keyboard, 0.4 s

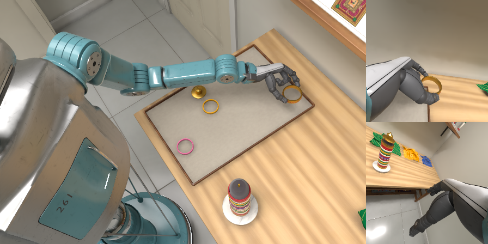R -98 814 -210, 0 100 0, 97 0 -24, 96, tips 15 -12 123, 21 106 124, 4 106 125. L 188 965 595, 60 61 -52, -66 0 -75, 36, tips 15 -11 124, 15 -81 125, 7 -44 66. Base. Camera 1119, -14 87 47, 99 15 0

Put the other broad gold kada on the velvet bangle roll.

L> a32 r53 s66 e8 x14
